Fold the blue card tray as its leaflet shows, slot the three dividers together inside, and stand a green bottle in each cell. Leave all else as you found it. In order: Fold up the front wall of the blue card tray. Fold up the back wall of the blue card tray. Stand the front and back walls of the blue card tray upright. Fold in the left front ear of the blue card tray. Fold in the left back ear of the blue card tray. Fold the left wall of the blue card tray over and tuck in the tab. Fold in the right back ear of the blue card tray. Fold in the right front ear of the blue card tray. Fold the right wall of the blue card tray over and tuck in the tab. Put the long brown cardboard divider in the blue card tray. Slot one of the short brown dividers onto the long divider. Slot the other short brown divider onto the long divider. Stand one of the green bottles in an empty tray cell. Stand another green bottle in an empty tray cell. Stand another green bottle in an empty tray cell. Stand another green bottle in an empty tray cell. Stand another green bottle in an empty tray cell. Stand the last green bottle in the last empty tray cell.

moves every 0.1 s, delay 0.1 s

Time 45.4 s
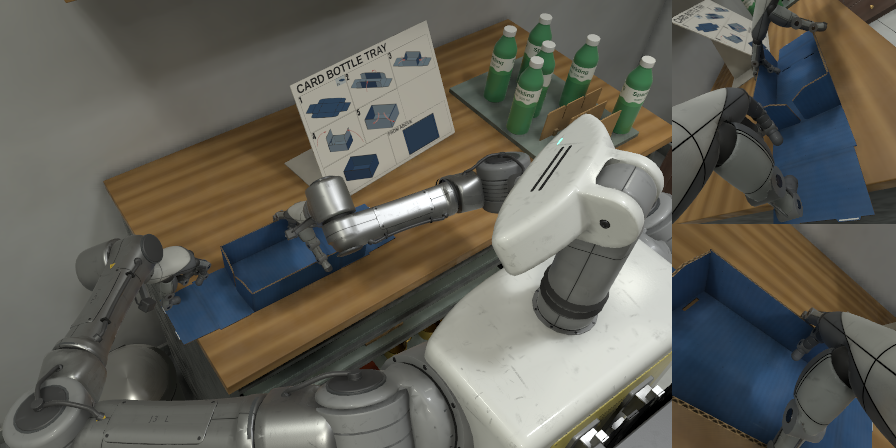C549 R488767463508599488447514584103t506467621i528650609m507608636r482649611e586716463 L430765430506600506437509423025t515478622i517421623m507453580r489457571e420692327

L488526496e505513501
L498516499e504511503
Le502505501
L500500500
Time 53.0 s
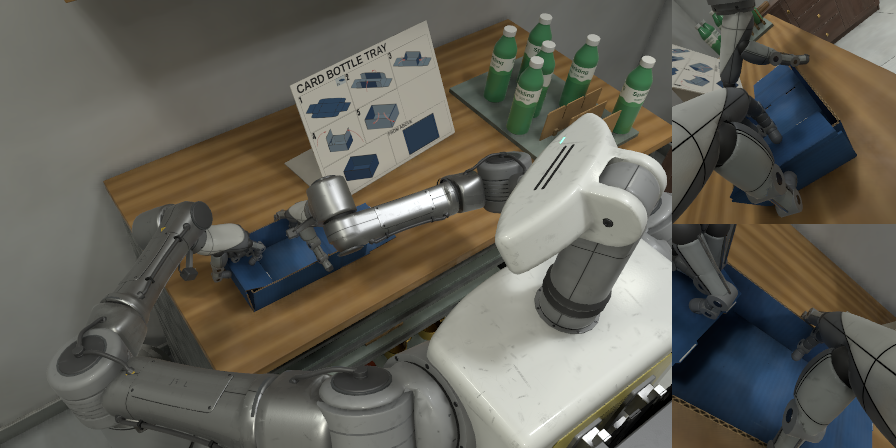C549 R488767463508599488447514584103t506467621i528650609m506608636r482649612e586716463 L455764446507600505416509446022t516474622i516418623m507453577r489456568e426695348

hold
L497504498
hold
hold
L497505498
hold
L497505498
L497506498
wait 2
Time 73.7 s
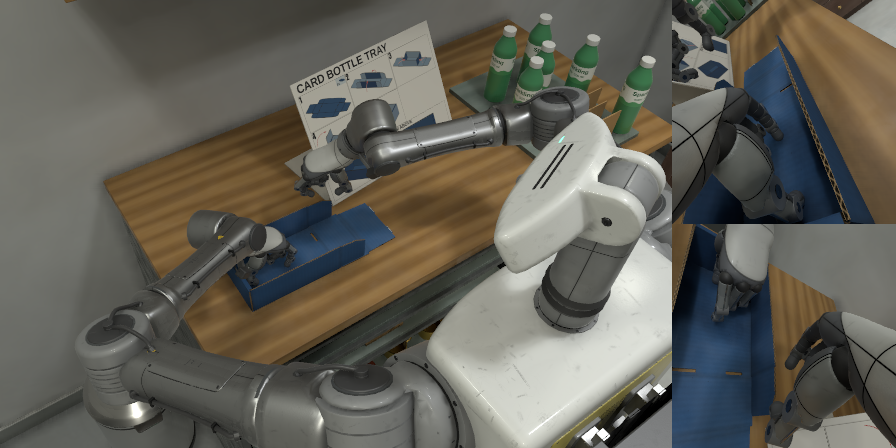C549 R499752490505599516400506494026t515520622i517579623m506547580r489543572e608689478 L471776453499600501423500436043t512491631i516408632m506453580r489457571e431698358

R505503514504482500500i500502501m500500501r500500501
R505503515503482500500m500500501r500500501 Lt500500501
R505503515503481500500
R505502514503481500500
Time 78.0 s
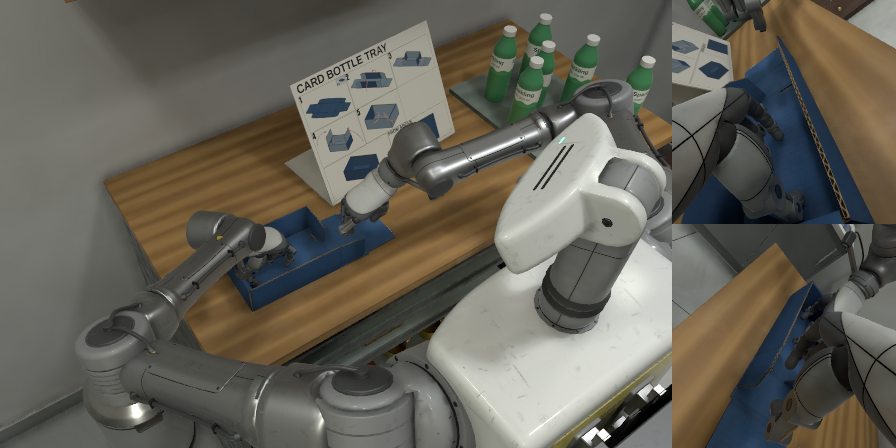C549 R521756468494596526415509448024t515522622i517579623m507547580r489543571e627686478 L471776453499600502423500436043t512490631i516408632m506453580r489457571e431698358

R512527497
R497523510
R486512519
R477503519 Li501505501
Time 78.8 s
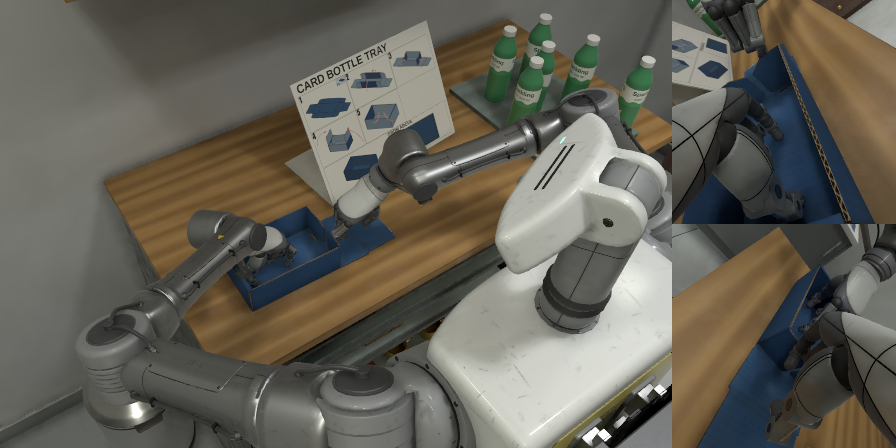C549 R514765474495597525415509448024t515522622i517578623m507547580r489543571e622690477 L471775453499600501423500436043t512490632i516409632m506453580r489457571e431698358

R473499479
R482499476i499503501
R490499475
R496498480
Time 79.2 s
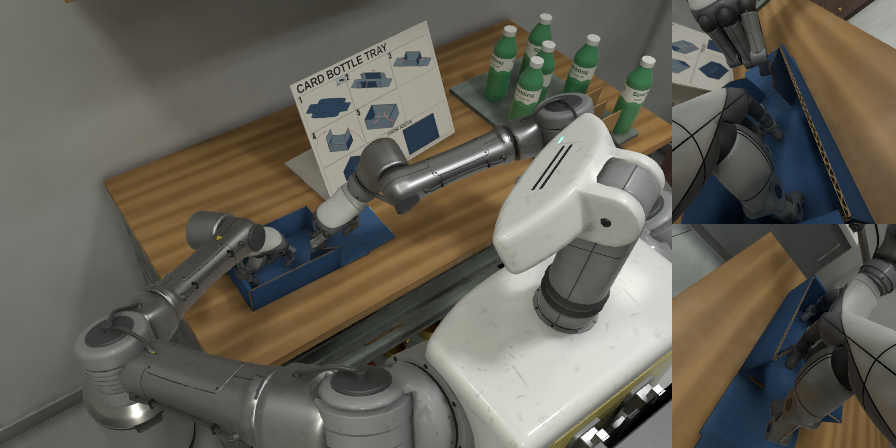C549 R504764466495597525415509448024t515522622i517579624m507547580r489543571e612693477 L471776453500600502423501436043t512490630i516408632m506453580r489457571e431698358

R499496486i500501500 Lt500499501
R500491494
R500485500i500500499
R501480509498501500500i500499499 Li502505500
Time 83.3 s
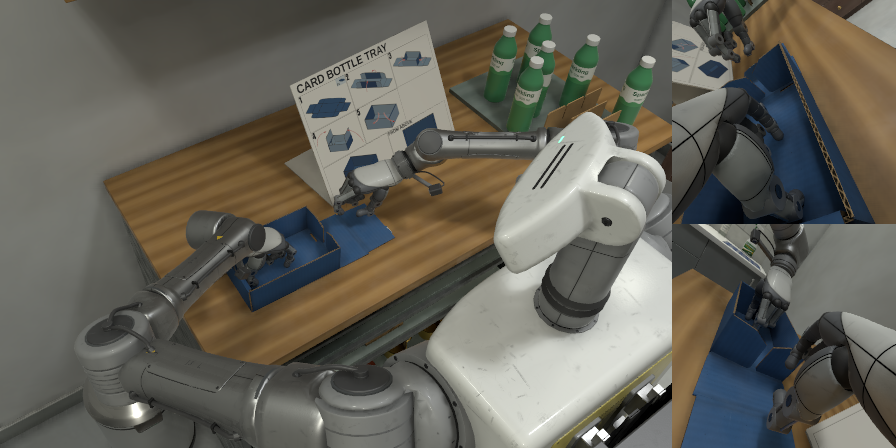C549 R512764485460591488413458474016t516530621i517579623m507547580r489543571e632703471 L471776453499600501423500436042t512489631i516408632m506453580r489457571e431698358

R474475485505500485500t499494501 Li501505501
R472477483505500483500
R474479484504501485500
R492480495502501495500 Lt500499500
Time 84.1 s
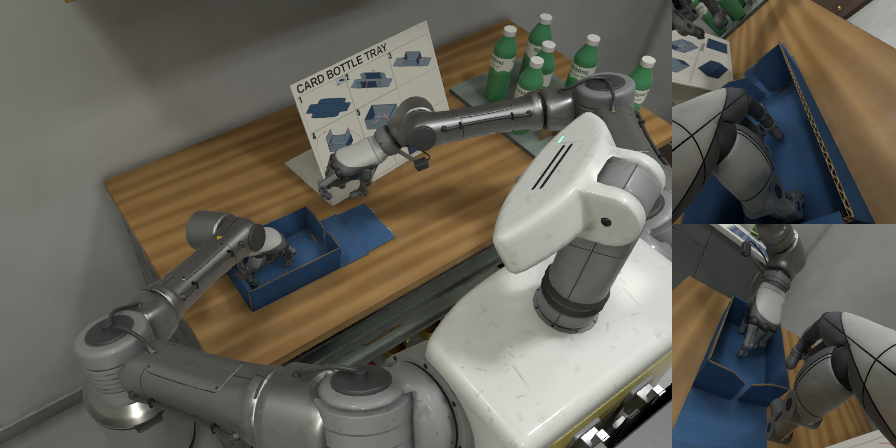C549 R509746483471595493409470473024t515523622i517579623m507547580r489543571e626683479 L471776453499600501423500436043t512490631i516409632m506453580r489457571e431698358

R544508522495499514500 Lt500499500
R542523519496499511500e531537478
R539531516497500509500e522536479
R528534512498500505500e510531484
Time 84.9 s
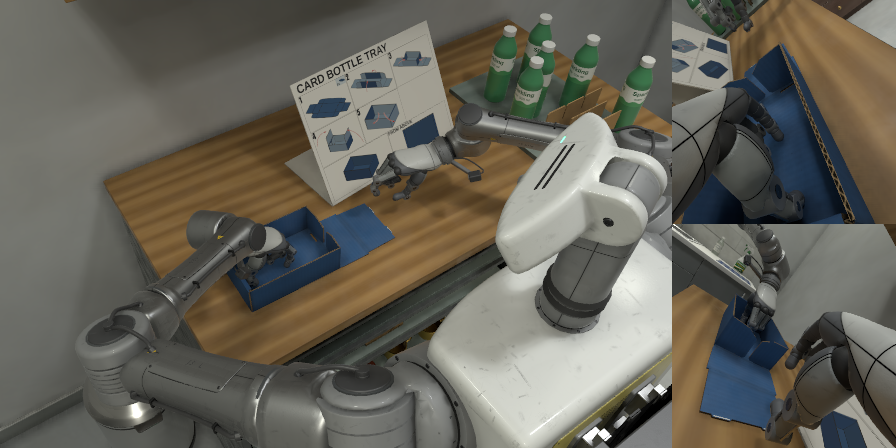C549 R533760494450586486418448475024t515523622i517579623m507547580r489543571e646703466 L471775453499600501423500436043t512490631i516409632m506453580r489457571e431698358

Lt500499499i501503501
R498501499500500499500
R494507499501501493500 Lt500498499
R490514499503503486500
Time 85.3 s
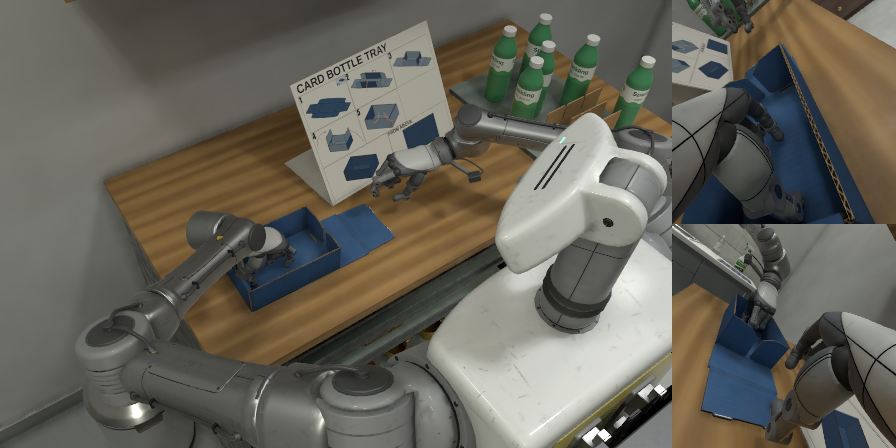C549 R532760494452586486417450475024t515523622i517579623m507547580r489543571e646704466 L471776453499600502423501436043t512491631i516409632m506453580r489457571e431698358

R488518499505504483500
R488519499505504482500
R489518499505504482500e472475518 Lt500498500
R490518499505503483500e472479515
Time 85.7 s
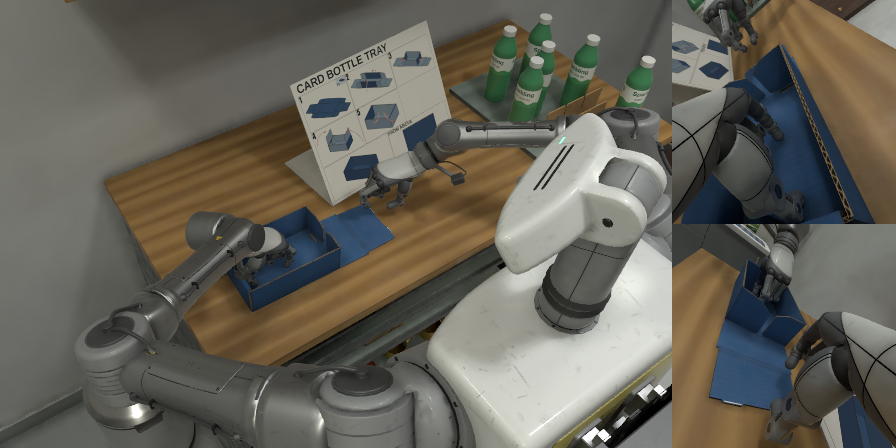C549 R529769494473596493407472477024t515523622i517579623m507547580r489543571e639696472 L471776453500600502423501436043t512490630i516409633m506453580r489457571e431698357

R492520499504502487500e475489510 Li502503501
R494521499503501492500 Lt501497501
R496517499502500496500
R498510499501500498500
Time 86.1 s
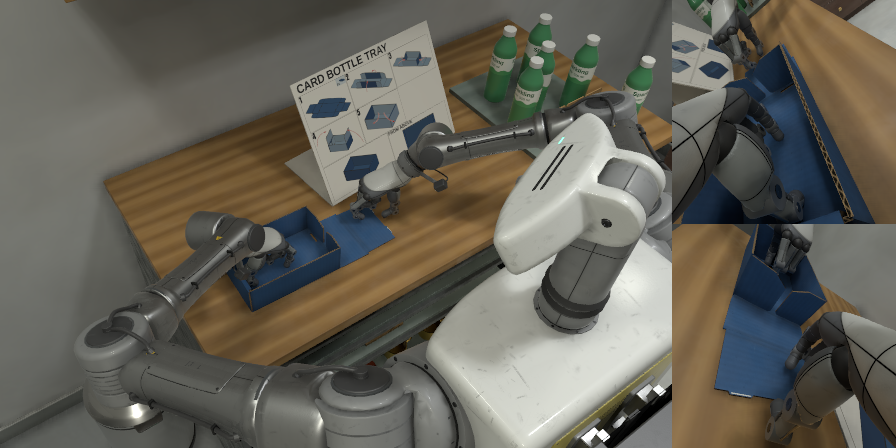C549 R526777494489599498403489479024t515523622i517579623m507547580r489543571e630691476 L471776453500600501423501436043t512490631i516408633m506453580r489457571e431698357

R499505499
Lt500498500i501503500
hold
Rt500499501
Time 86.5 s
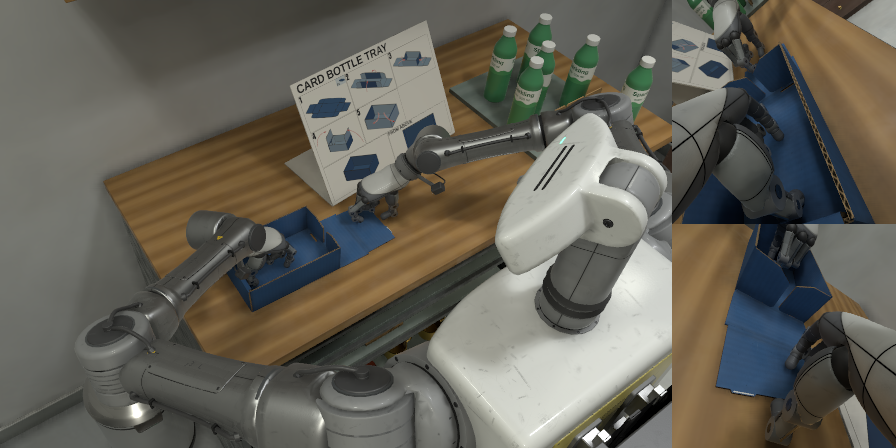C549 R526778494491600498403490479024t515523621i517579623m507547580r489543571e628692476 L471775453499600501423500436042t512489632i516408633m506453580r489457571e431698358

hold
R497502498 Li501503501
R495502496 Lt500499499
R493502495t500500502
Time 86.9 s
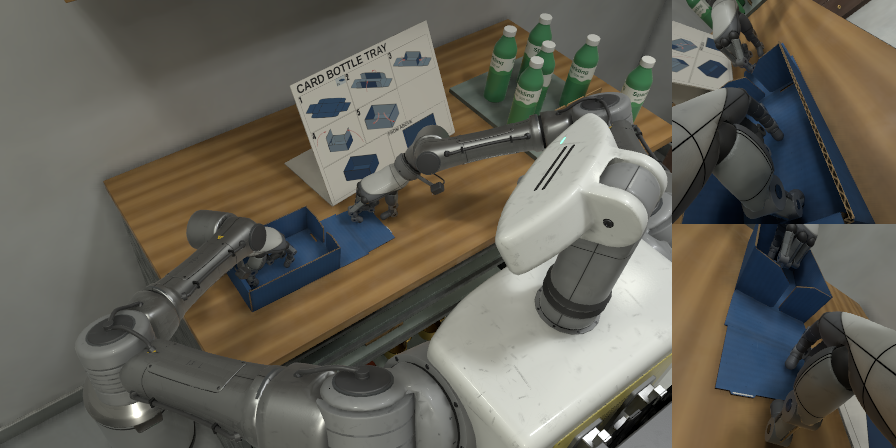C549 R525778494491600498403491479025t515521622i517579623m507547580r489543571e628692476 L471775453499600501423500436042t512489632i516408632m506453580r489457571e431698358

R492503495 Lt500499499
R492502494
R493502494
R494500495499500501500t501505501
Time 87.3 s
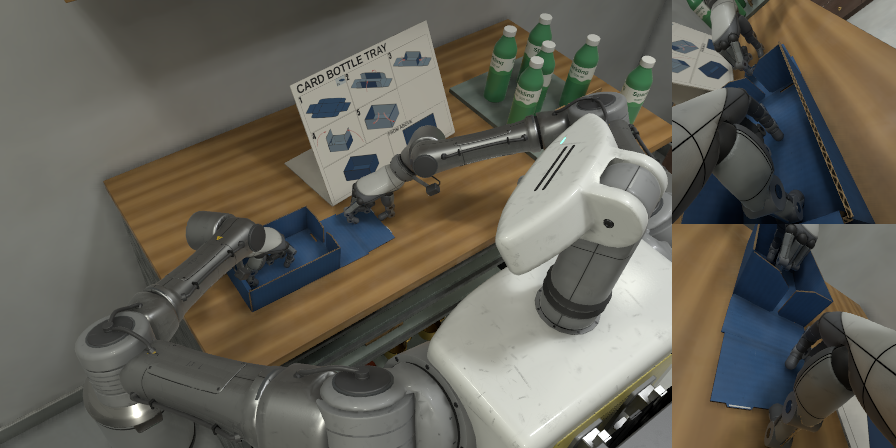C549 R523778492491600499403491479029t514518623i517579623m507547580r489543571e626692476 L471776453499600502423500436043t512490631i516408632m506453580r489457571e431698358

R496497495t501508500
R497493496499500504500t502510499
R498490496498500506500t502512498
R498492497498500505500t502514498 Lt500498500
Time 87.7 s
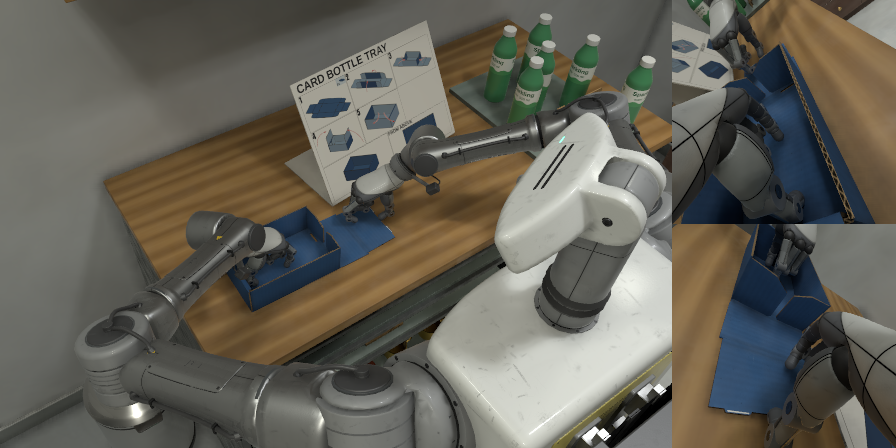C549 R523776492488599498403488478032t514514624i517579623m507547580r489543571e627691476 L471776453499600501423500436043t512490631i516409632m506453580r489457571e431698357

Rt503515497
Rt503516497 Li501502501
Rt503517496 Li501501501
R496499496500501501500t503517496
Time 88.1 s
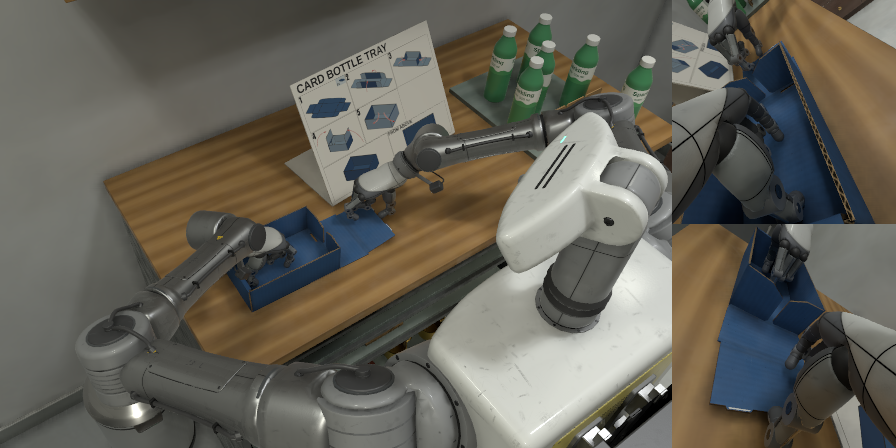C549 R523775492486599497404485478031t514516624i517579623m507547580r489543571e629692476 L471776453499600501423500436043t512491631i516409632m506453580r489457571e431698357

R495495496499501504500t503518496 Lt500497500
R495491495498500506500t503519496
R493487494498500508500t504520496
R492485493497500510500t504520495 Li501500501
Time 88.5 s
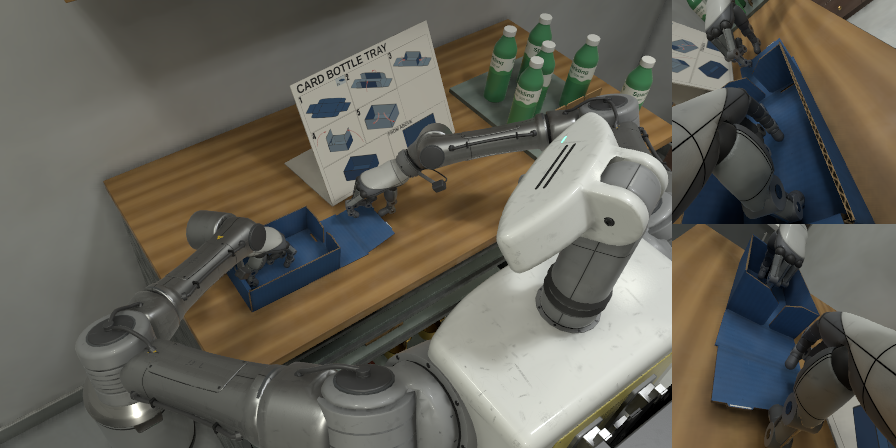C549 R523772492481598496404480479030t514517623i517579623m507547580r489543571e631692476 L471775453499600501423500436043t512490631i516409632m506453580r489457571e431698357

R490484491497500513500t504521495
R487486490496500514500t504522495
R481494487496501513500t504522497 Lt500497500
R475502485497501511500e493524493
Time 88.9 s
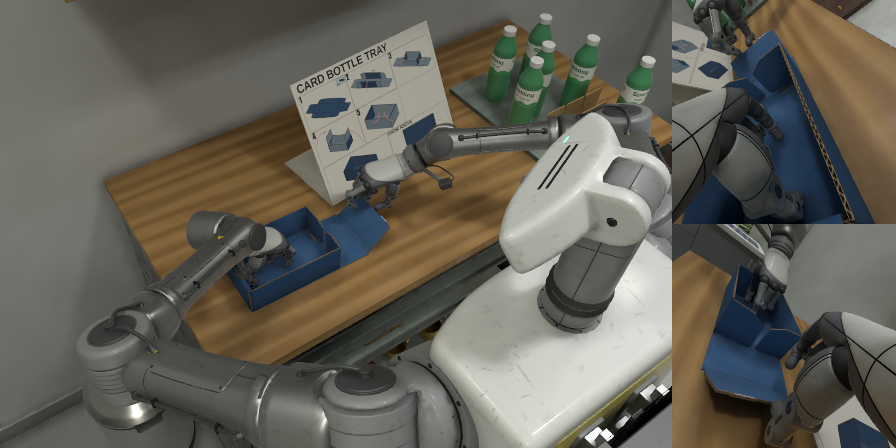C549 R521764490465594493409465480023t516523619i517579623m507547580r489543571e636695473 L471775453499600501423500436043t512490631i516409633m506453580r489457571e431698357

R472501483498500506500e485509501 Li502499501
R473495486499500499500t500499503e479488510 Lt501497499
R473479487502500491500t499493503e473458519
R475474484503500485500t498491504e464445521
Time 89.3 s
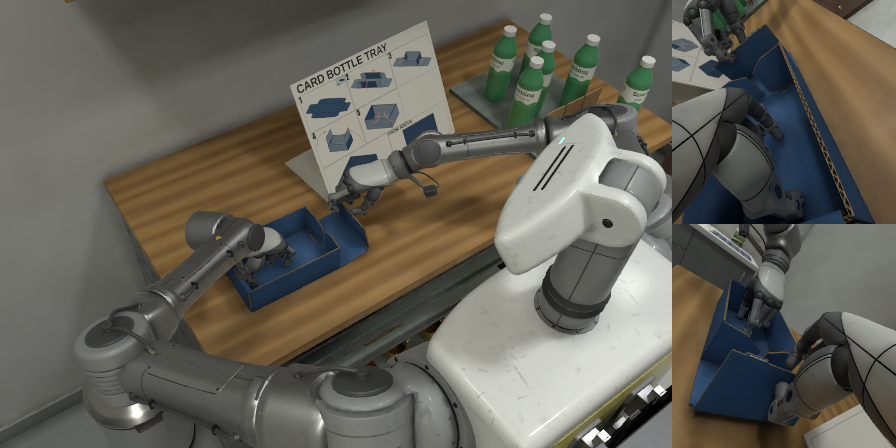C549 R511763485461592491411460480008t518539618i517579623m507547580r489543571e631696474 L470775453499600501423500436042t512489631i516408633m506453580r489457571e431698357

R473475482504500484500t498490503
R475479485504500485500t498491502
R492481495502501495500t499493501 Li501501500
R514479509499500506500
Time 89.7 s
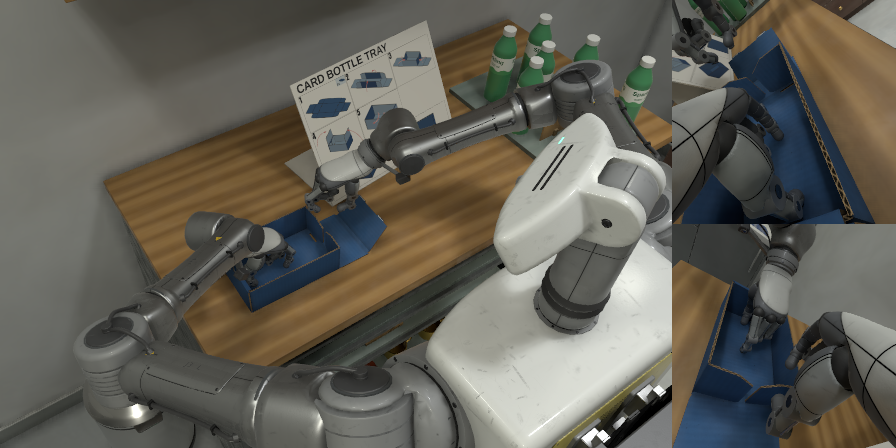C549 R501754478482598496404481478019t516527622i517579623m507547580r489543571e616678481 L470776453500600501423500436042t512489631i516408633m506453580r489457571e431698357

R534479520496499514500 Lt500499500
R542481524495498517500
R544494523496497516500
R544508521496496514500
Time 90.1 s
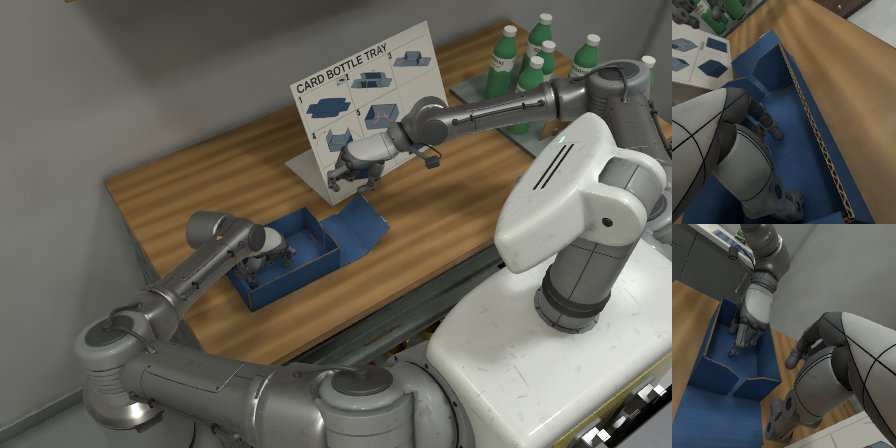C549 R513744486465593492409464478024t515523623i517579623m507547580r489543571e630676479 L470776453499600501423500436043t512490631i516408632m506453580r489457571e431698358

R543522518496496512500
R539530515497497510500 Lt500499500
R529533512498498506500e510534484 Li501501502
R517530508
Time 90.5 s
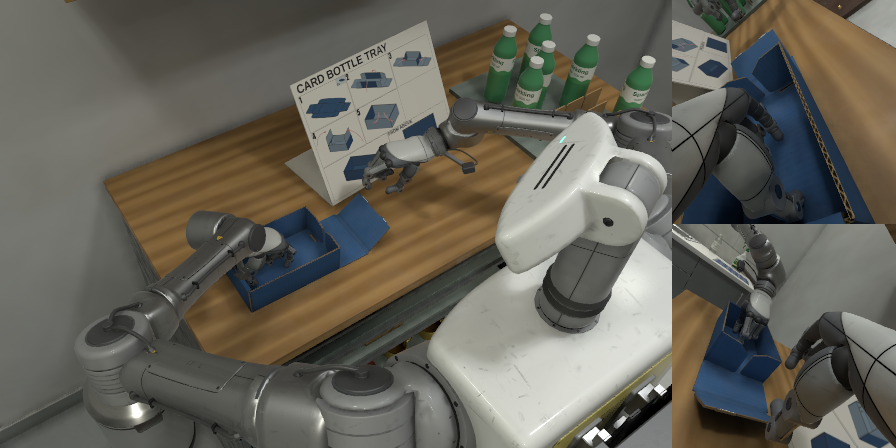C549 R529753492451586487417449476024t515523623i517579623m507547580r489543571e646695469 L470776453499600501423500436043t512490631i516408632m506453580r489457571e431698358

R507519504
hold
hold
hold
R492511503 Li502499501
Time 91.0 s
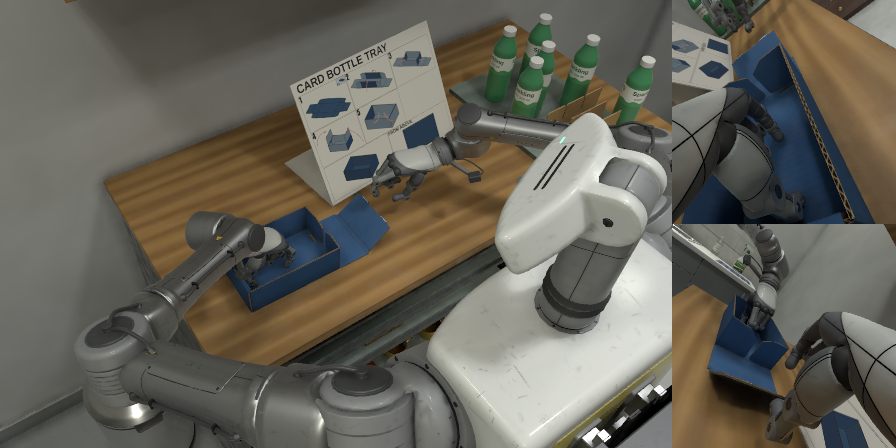C549 R532760494450586486418448476024t515523623i517579623m507547580r489543571e646701467 L471775453500600501423501436043t512490631i516409633m506453580r489457571e431698357

R485523505 Lt501498500
R482529500499500501500
R484527494499500503500 Li502499500
R483520489498500505500e484522493
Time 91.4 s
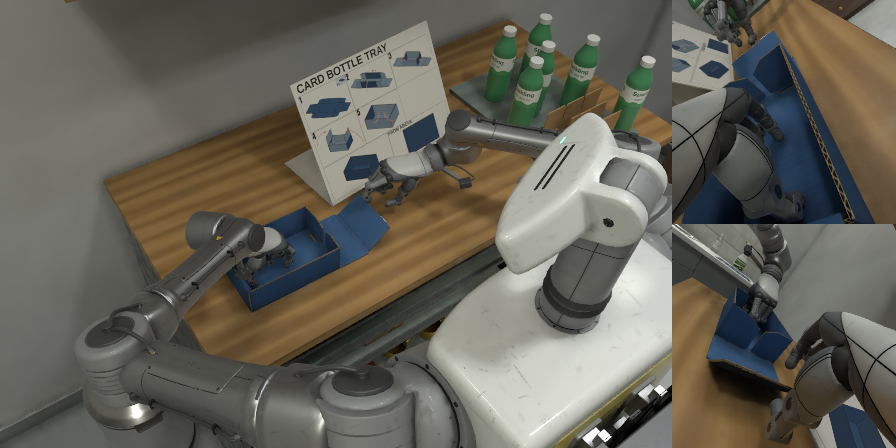C549 R528767495450585485418448476024t515523623i517579623m507547580r489543571e640708466 L471775453500600501423501436043t512490631i516409633m506453580r489457571e431698357

R481511487498500506500e486518494 Lt500498499
R479503486499500506500e488515495 Li501499501
R478498486e489509498
R481490488501500497500e492490508
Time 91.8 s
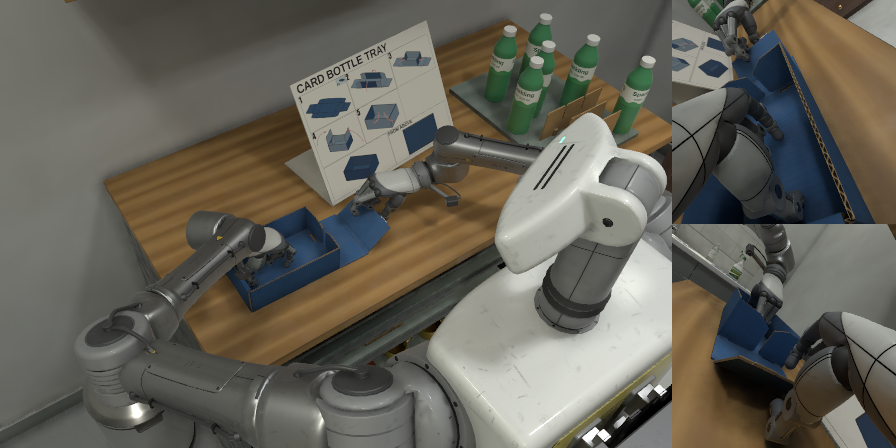C549 R520772490444581482423441477024t515523623i517579623m507547580r489543571e634716464 L470776453499600501423500436043t512490631i516408632m506453580r489457571e431698357

R483482491503500490500e494467520 Lt500498500
R484474492505500485500t500500499e490447530
R481470489505500483500e480433534 Lt500498501
R477470487505500482500e469425532
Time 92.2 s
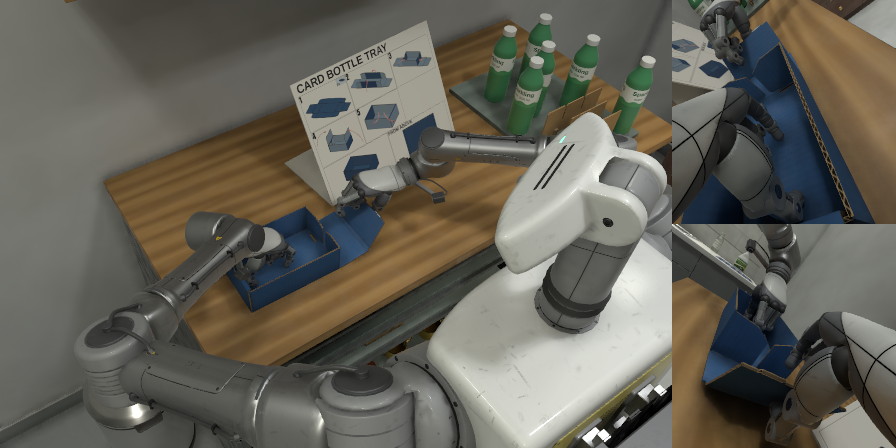C549 R513766485453587485417451475025t515522623i517579623m507547580r489543571e631704470 L470776453499600501423500436043t512490631i516408632m506453580r489457571e431698357

R474473485505500482500e456424526
R472476483505500482500t501504499e448429518
R474479484505500485500t501506499e453444509
R492480495502500494500t501508499e484471503
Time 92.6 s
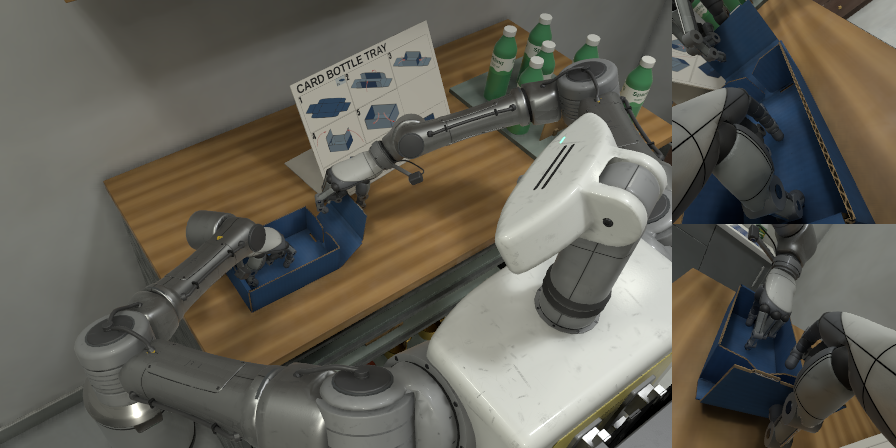C549 R504756480477597492407475472029t514517622i517579623m507547580r489544571e615674481 L471775453499600501423500436042t512490631i516409632m506453580r489457571e431698358

R513479508498501505500e523499499
R532479519496501513500t501507499 Lt500499500
R541480525495500517500
R546494525495500516500t500500501
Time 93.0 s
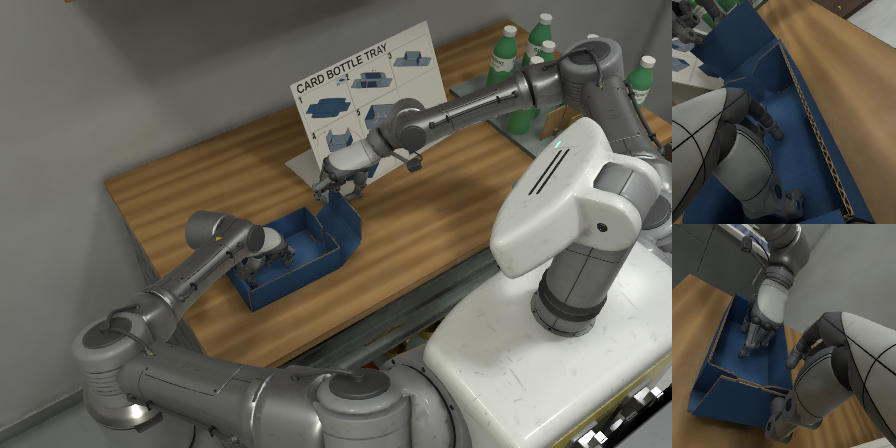C549 R506747481474596492408473473022t515524622i517579623m507547580r489543571e621669481 L470775453499600501423500436042t512489631i516408632m506453580r489457571e430698357

R545509523495500514500t499497501e547550479
R542523519496499512500e534548478 Lt500500499
R538532516496499509500
R528535512497500505500t500499500
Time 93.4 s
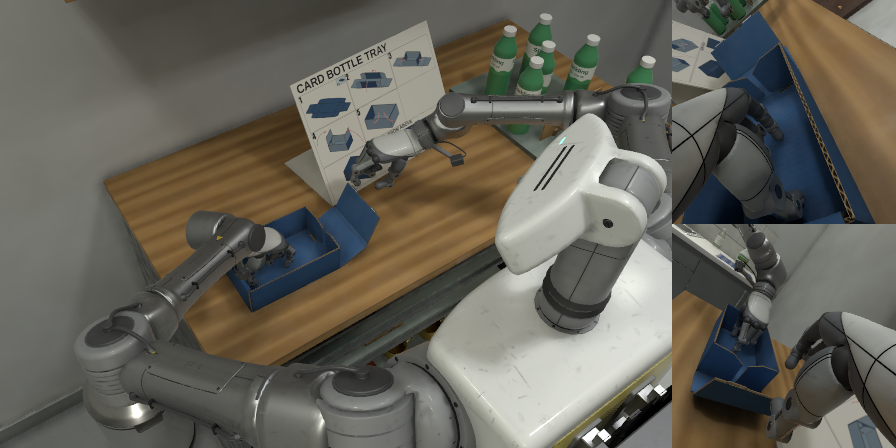C549 R524748491455589487415454474023t515524622i517579623m507547580r489543571e642687473 L470775453499600501423500436042t512490631i516408632m506453580r489457571e431698357

R517531508t500499500
R507519503
R502508501500500500500 Lt500499501
hold
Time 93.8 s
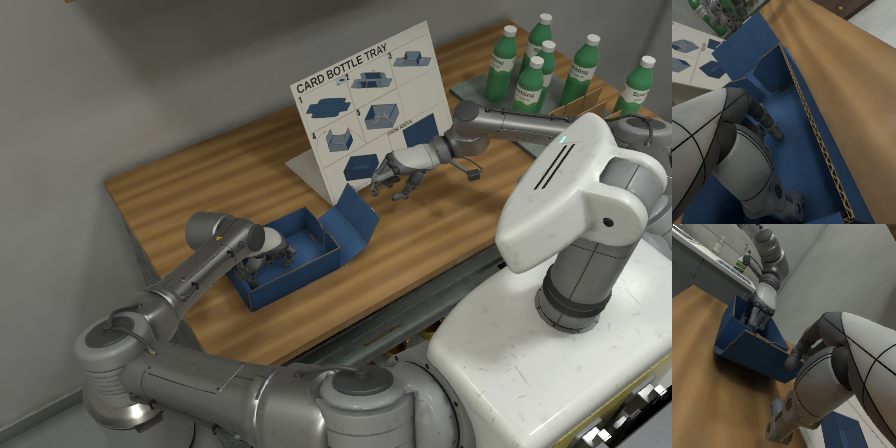C549 R532760494451586485418449476024t515522622i517579623m507547580r489543571e645699468 L471776453500600502423501436043t512491630i516409632m506453580r489457571e431698357

Lt500499501
R498501499
R491507494 Lt500499500i501498501
R482512488e487508502
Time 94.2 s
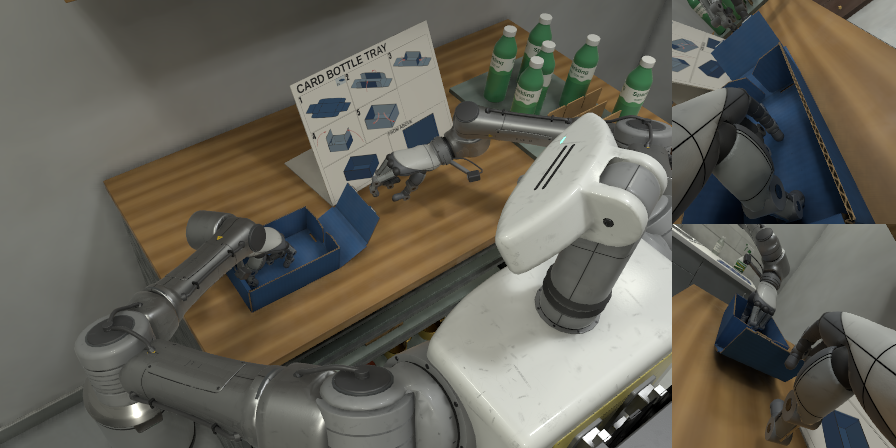C549 R532760494451586485418449476025t515522622i517579623m507547580r489543571e645699468 L471775453499600501423500436043t512490631i516409632m506453580r489457571e431698358

R474506484500498500500e482505505
R470495482500496500500e479499508
R470486483501493500500e477494510
R469481483501490499500 Li501497501
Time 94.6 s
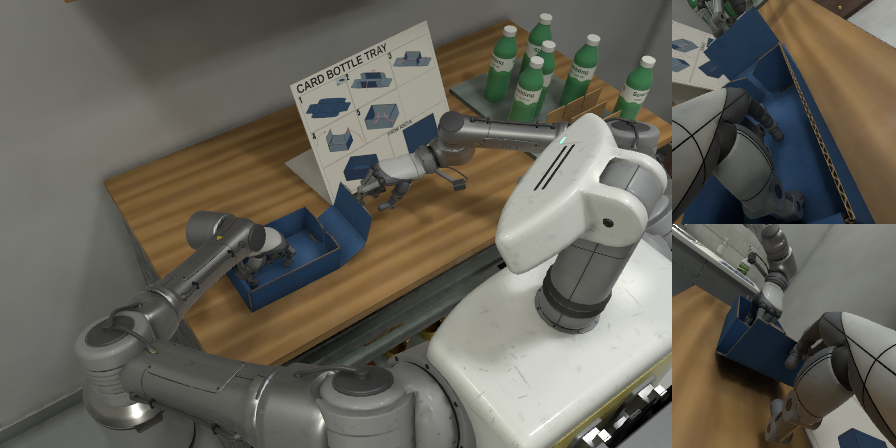C549 R523762488451586483418449473024t515522622i517579623m507547580r489543571e639701470 L471775453499600501423500436043t512490631i516409633m506453580r489457571e431698358

R467483483500488499500
R466490483500488499500
R467504483500489499500
R469514483500490500500e459513500
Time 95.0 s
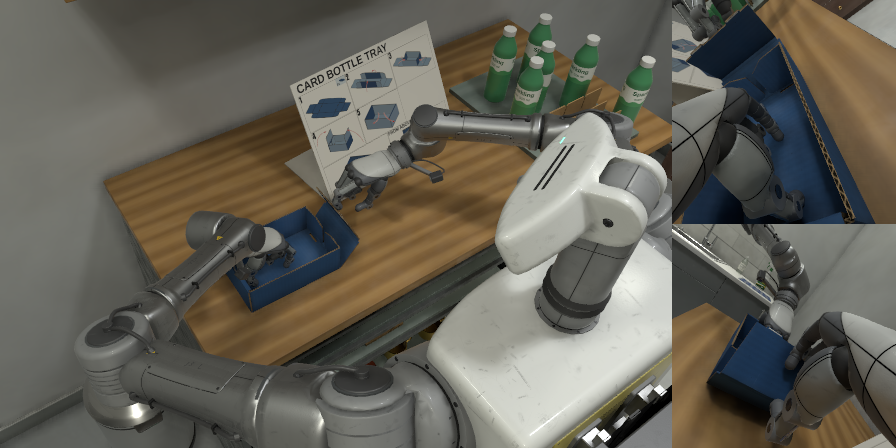C549 R510756481455586477423450460024t515522622i517579623m507547580r489543571e626699474 L471775453499600501423500436042t512490631i516409633m506453580r489457571e431698358

R471518483499494502500
R473516483i500501501
R480513487503500495500
R486509492508500488500
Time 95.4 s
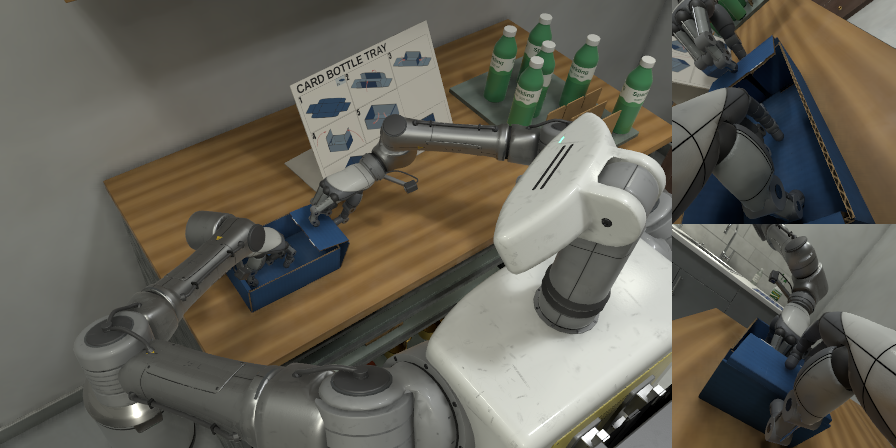C549 R498762473457585471428448454024t515522622i517579623m507547580r489543571e613706472 L471775453499600501423500436042t512490631i516409633m506453580r489457571e431698357

R492506496511500484500e480466514
R496505497511500484500e480463513
R498504499509501487500e480469510 Li501497500
R499504500507501489500
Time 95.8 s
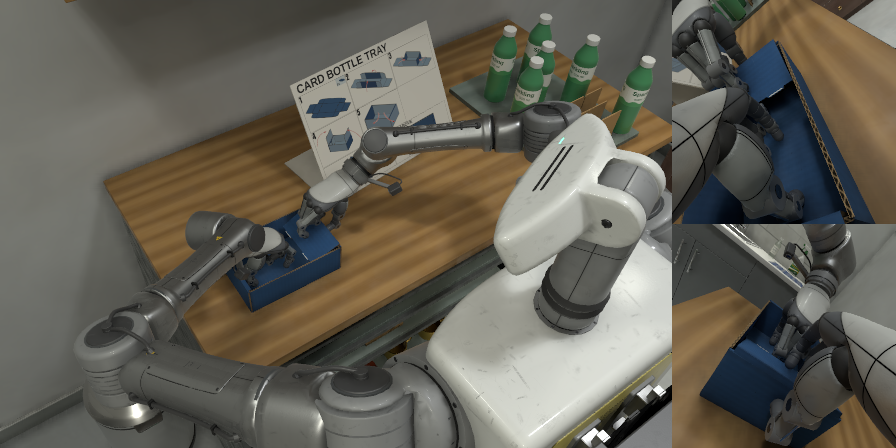C549 R494765471474595483420469448025t515522622i517580624m507547580r489543571e604695477 L470775453499600501423500436042t512489631i516408633m506453580r489457571e431698357

R500505500506500491500i500499500
R499503499505499493500
R499502499503500496500
hold
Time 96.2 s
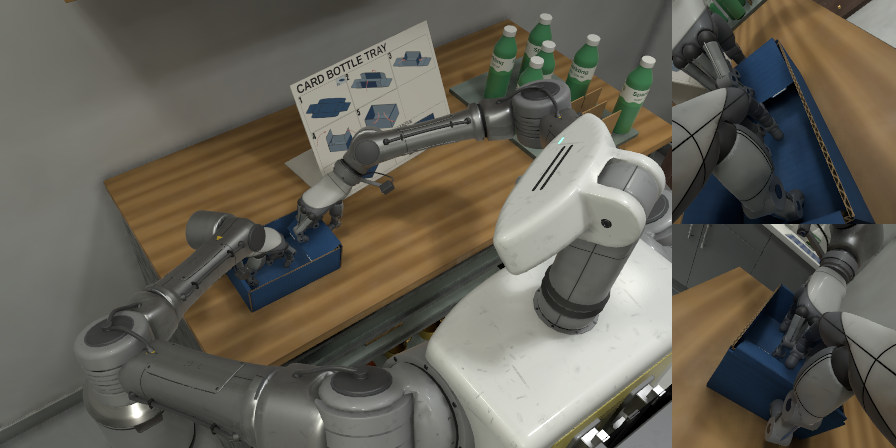C549 R494767471487599491417485446025t515522622i517580624m507547580r489543571e599686479 L470776453499600501423500436042t512489631i516408632m506453580r489457571e431698358

Li501498501
hold
Rt500504499i500495499
R499500500501500498500t501506499i501494498m500500498r500500498 Li501498501
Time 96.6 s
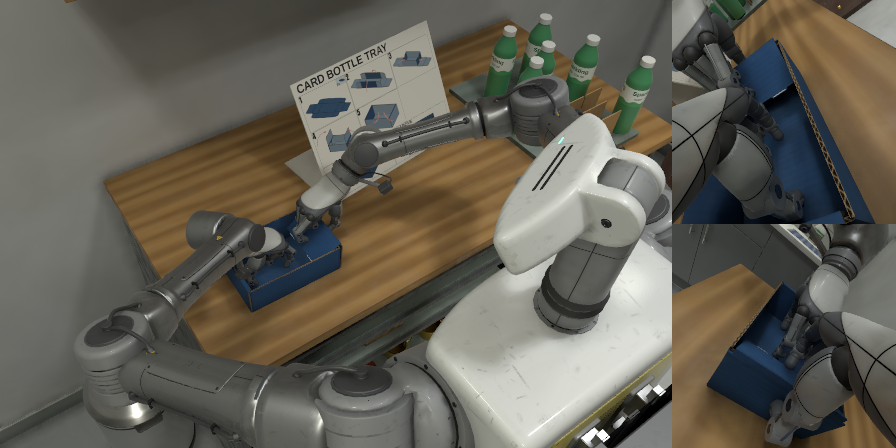C549 R494767471488599492417486447025t515522622i517579624m507547580r489543571e598685479 L470776453499600501423500436042t512489631i516408632m506453580r489457571e431698358

R499499499502500497500m500500497
R499498499503500496500t500506499i500495499r500500497
R500498500503500496500t500507499i500496500m500500497
R501498500502500497500t500508498i500495499r500501498
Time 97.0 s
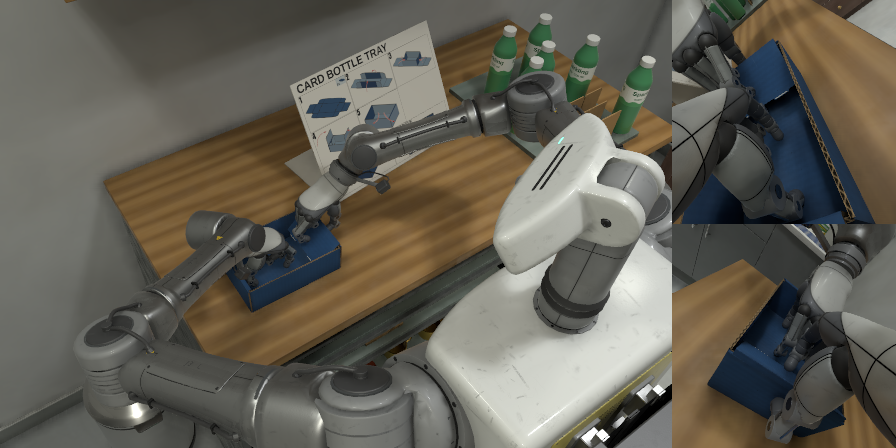C549 R494767471493600495416491446020t515524622i517575623m507547578r489543569e597683479 L470776453499600501423500436042t512489631i516408632m506453580r489457571e431698358

R502498501501500497500t501509498i501494498m500500498r500501498 Li501499502
R503498501501500497500t500510498i501493498
R503498501502500498500t500509498i501493499m500500498
R502498502t500509498i501493499r500500499 Li501498501
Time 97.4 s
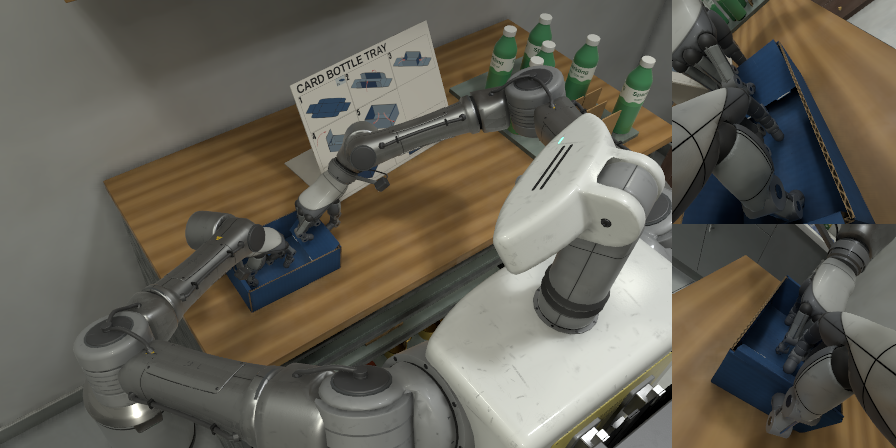C549 R495766472496600497416495446014t516529622i518571622m507547575r489544567e595681479 L471775453499600501423500436042t512490631i516409633m506453580r489457571e431698357

R502499502t500510498i501492499
R502499502t500511497i501492498r500500499
R502499501t500512497i501491497m500501499r500500499 Li501498500
R502499501t500512497i501491497
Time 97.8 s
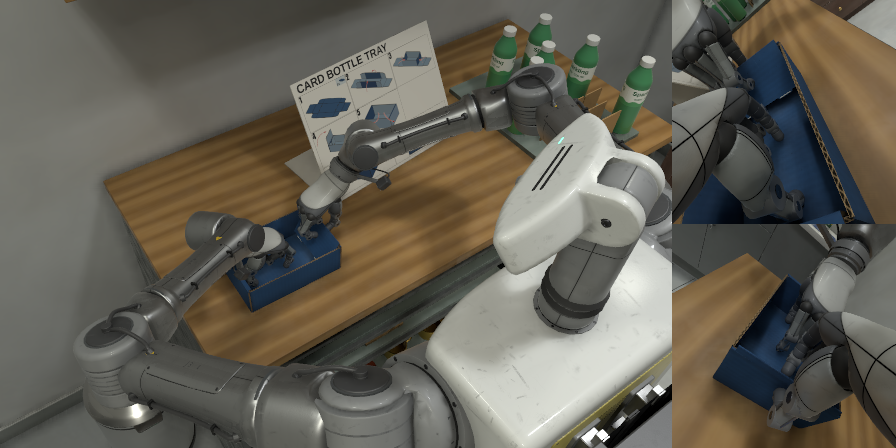C549 R496766473497600498416496446005t517534621i519565622m507547574r489544566e596680480 L471775453500600501423501436042t512490631i516409633m506453580r489457571e431698357

Rt500513496i501490497r500501499
R501500501t500513496i502489496m500500499r500501499
R501501501t500514495i502487495
R501502501500500499500t501515495i503486494m500500499r500500499
